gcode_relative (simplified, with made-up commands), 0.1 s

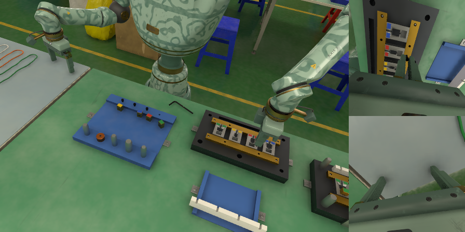R 359 -310 14, 0 0 -100, 0 -100 0, 110. L 250 521 95, -1 0 -100, 96 27 -1, 8. Base. Camera 794 529 644, -59 -35 -73, -60 80 11

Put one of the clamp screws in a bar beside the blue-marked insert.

T2 G91 G1 X-1.5 Y5.3 Z-5.2 A0.0 B0.0 C0.0 S0.4
